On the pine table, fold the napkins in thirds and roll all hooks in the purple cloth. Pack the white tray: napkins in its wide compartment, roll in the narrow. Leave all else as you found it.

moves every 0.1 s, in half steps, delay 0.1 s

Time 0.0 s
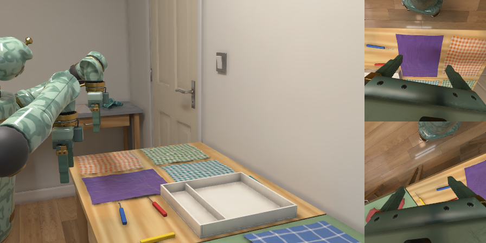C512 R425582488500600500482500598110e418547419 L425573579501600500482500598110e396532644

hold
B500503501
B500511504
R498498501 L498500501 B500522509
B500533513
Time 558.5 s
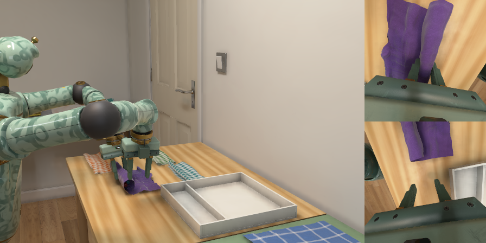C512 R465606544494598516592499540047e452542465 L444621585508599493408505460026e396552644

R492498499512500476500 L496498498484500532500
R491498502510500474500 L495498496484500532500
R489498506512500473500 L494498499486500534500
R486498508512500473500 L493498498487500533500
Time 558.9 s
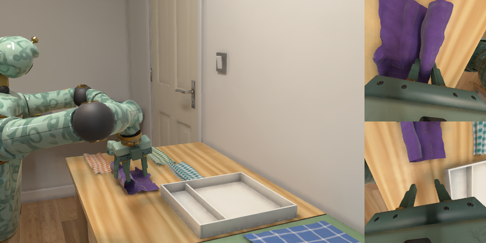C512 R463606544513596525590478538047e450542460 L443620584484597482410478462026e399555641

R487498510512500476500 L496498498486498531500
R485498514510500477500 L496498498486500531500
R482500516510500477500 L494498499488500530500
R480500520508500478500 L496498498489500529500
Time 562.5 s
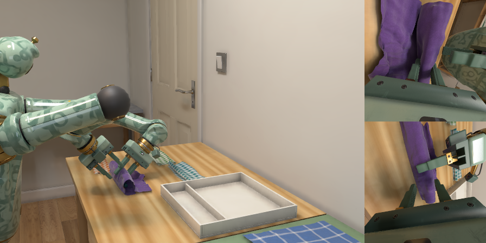C512 R443611572556575534570435530047e454539504 L441619584438568462437427473026e407565622

hold
hold
L500498500
L500498500500500500497
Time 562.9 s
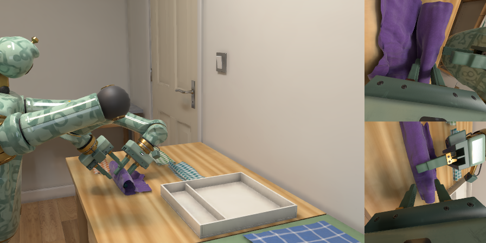C512 R443611572556575534570435530047e454539504 L441619584437568462437427472026e407565621

hold
hold
hold
hold
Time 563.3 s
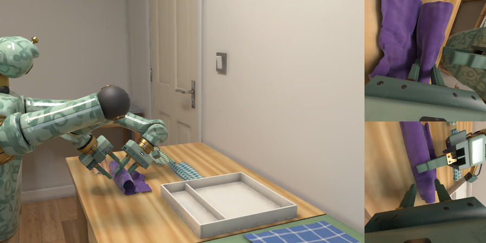C512 R443611572556575534570435530047e454539504 L441619584438568462437427472026e407565621

hold
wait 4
R500498500500500500508
R506500501
R508502504
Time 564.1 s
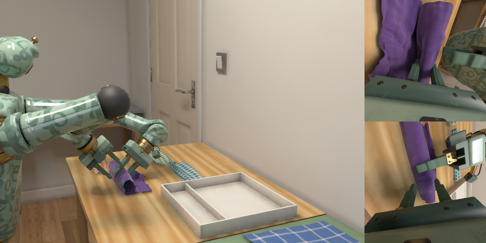C512 R443611572556575534570435530055e454539504 L441619584438568462437427472026e407565621

R508506504
R507508502
R506508501
R505508504
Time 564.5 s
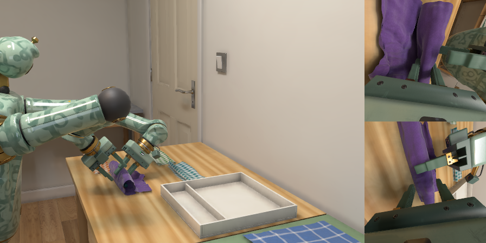C512 R445612573556575534570435530055e454540504 L441619584438568462437427472025e407565621

R505506504
R505506504
R506508501
R506508501
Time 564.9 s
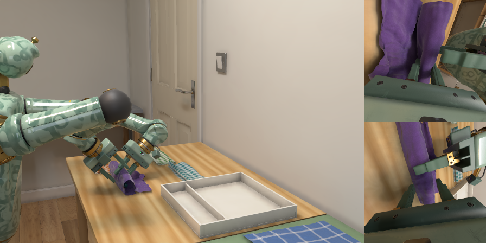C512 R447614574556575534570435530055e455542504 L441619584438568462437427472026e407565621

R505508504
R505508504
R505508504
R507506502
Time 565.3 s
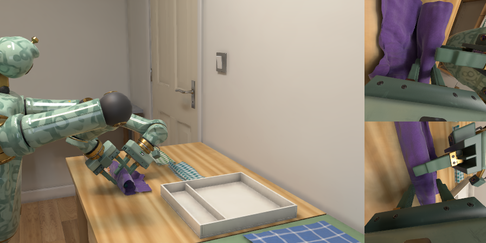C512 R448616574556575534570435530055e455543504 L441619584438568462437427472026e407565621

R504506502
R504508502
R505508504 L497498500500500500497
R507508502
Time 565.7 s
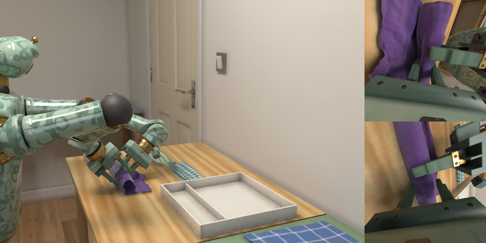C512 R450618575556575534570435530055e455545504 L441619584438569462437427472026e407565621

R507506502
R504504502 L499498498
R501502502
hold
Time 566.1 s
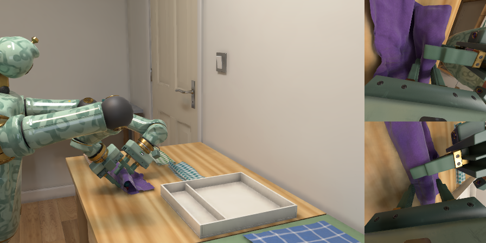C512 R451619575556575534570435530055e456546504 L441619584438569462437428472025e407565621

hold
hold
hold
hold
hold
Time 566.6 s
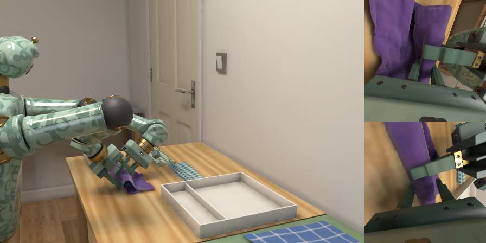C512 R451619575556575534570435530055e456546504 L441619584438569462437428472025e407565621

hold
hold
hold
R499500498502500499497
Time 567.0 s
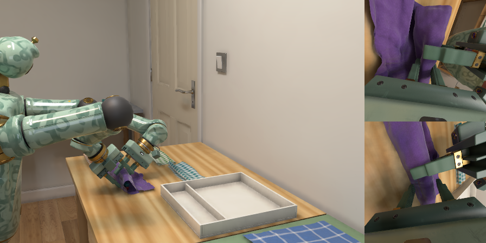C512 R451619575556575534570435530055e456546504 L441619584438569462437428472025e407565621

hold
R499500498500500500500
hold
hold
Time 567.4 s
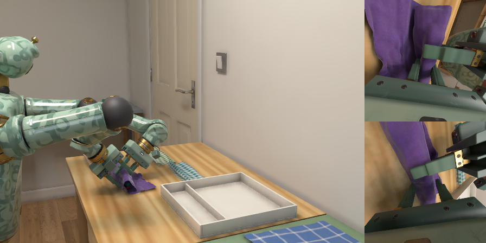C512 R451619575556575534569434530052e456546504 L441619583438569462437427472025e407565621

R498498501500500500497
hold
R497500500500500500497
R499500498
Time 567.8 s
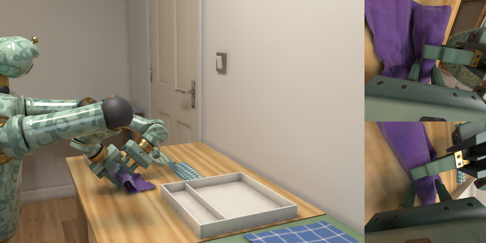C512 R451619575556575534570435530046e456546504 L441619584438569462437427472025e407565621

R499500498500500500497
hold
R499498498500500500497
hold
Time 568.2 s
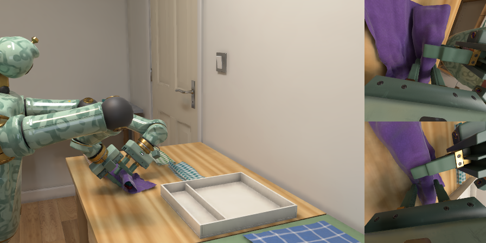C512 R451619575556575534570435530040e456546504 L441620584438569462437427472025e407565621

R497500500500500500497
hold
hold
R497500500500500500497
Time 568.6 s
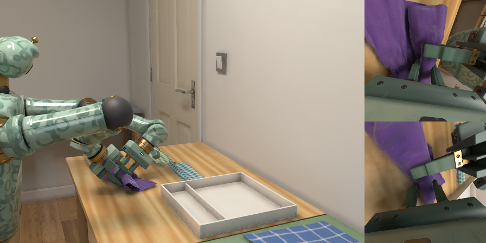C512 R451619575556575534570435530037e456546504 L441620584438569463437427472026e407565621

hold
R497502500500500500497
hold
hold
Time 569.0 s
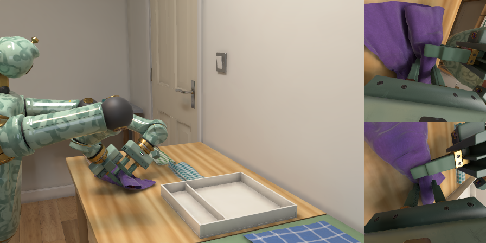C512 R450620575557575534569434529032e456546504 L441620584437569463437427472026e407565621

R497500500500500500497
hold
R499500498500500500497
hold
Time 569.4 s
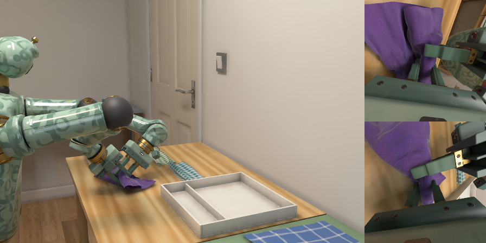C512 R450619575557575534569434529028e456546504 L441620583438568463437427472025e407565621

R499500498498498501497 L500498500497500500497
L500498500497500500497
R497500500500500500497 L500498500500500500500
R497500500
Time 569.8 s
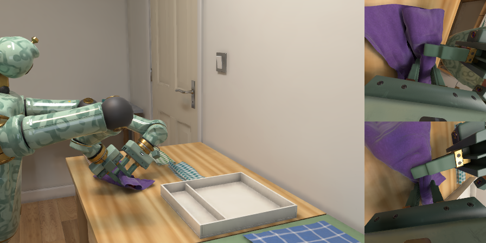C512 R450620575557575534569434530025e456546504 L441620583437568462437427473025e407565621

hold
hold
hold
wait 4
R497500500500500500513
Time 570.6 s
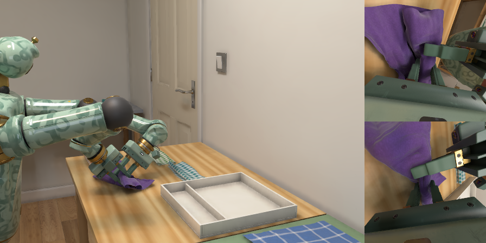C512 R450620575557575534569434529025e456546504 L441620583437568462437427473025e407565621

hold
hold
hold
R500498500500500500514
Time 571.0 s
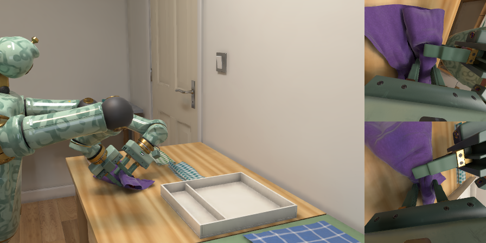C512 R450620575557575534569434529038e456546504 L441619583438568462437427473025e408565621

hold
hold
hold
hold
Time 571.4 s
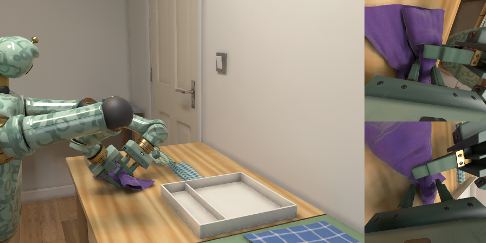C512 R450620575557575534569434529052e456546504 L441619583438568462437427473025e408565621

hold
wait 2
R488484494
R479472489
R475468487 L497498500500500500497
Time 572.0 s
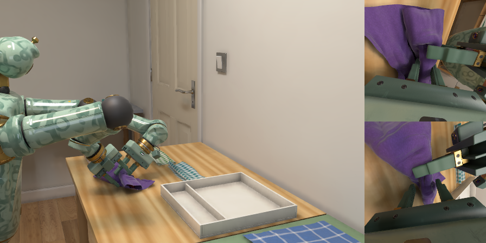C512 R448617574557575534569434529052e455544504 L441619583438568462437427473025e408565621

R476470488
R481474492
R485480491
R489486493
